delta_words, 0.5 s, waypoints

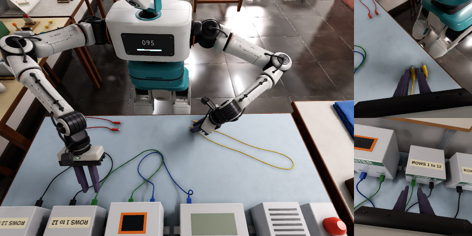R -313 667 161, 1 86 -50, -100 0 -1, 30. L 78 746 460, -43 87 25, 50 0 87, 24. Base. Camera 1544, -1 82 57, 100 1 0

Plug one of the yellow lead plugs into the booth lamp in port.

L right 1 up 21 near 1 tipaway 0 close 24 B500500500
